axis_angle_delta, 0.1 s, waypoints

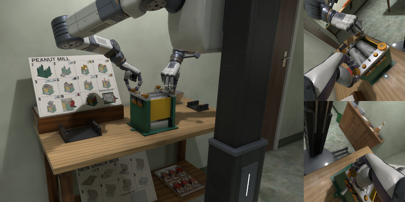R 353 -81 977, 0 -1 -100, -45 89 0, 19, tips 13 29 124, 23 64 126, 6 63 125, -9 41 57, -21 40 52. L 484 68 978, 1 0 -100, 22 97 0, 20, tips 17 -30 124, 24 -65 126, 6 -64 125, -10 -42 57, -22 -41 51. Base. Camera -586 644 1261, 81 -52 -28, -54 -84 1

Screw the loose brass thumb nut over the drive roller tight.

right rotation: 0.01 -0.01 -1.00 48.1; gripper: 0.4; thumb: 0.5 2.4 -0.9; index: -0.2 -1.4 -0.5; middle: 0.0 -1.1 -0.5; ring: -0.1 0.3 -0.2; little: 0.0 0.1 -0.1
left rotation: 0.00 0.00 -1.00 47.1; gripper: 0.5; thumb: 0.1 -2.1 -0.8; index: -0.2 1.4 -0.5; middle: 0.0 1.0 -0.4; ring: 0.0 -0.2 -0.1; little: 0.0 0.0 0.0
base: 0.0 0.0 0.0
